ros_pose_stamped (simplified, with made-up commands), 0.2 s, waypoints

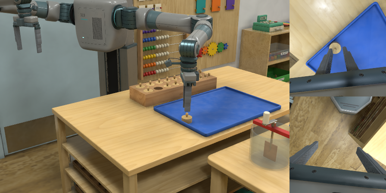R 512 -109 1017, 0 0 -100, 0 100 0, 128. L 444 739 835, -1 -2 -100, -85 -53 1, 34. Base. Camera 1788 1304 1432, -81 -47 -35, -49 87 -1
right_pose: {position: {x: 0.5116, y: -0.1086, z: 1.0166}, orientation: {x: 0.000, y: -1.000, z: 0.001, w: 0.001}}
right_gripper: {position: 0.1280}
left_pose: {position: {x: 0.4437, y: 0.7386, z: 0.8348}, orientation: {x: 0.876, y: -0.483, z: 0.001, w: 0.009}}
left_gripper: {position: 0.0337}
base: {forward: 0.0000, left: 0.0000, turn_left: 0.000}

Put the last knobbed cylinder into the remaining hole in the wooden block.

right_pose: {position: {x: 0.5107, y: -0.1088, z: 1.0173}, orientation: {x: 0.000, y: -1.000, z: 0.000, w: 0.001}}
left_pose: {position: {x: 0.4521, y: 0.7449, z: 0.8302}, orientation: {x: 0.874, y: -0.486, z: 0.002, w: 0.001}}
base: {forward: 0.0005, left: -0.0002, turn_left: 0.000}
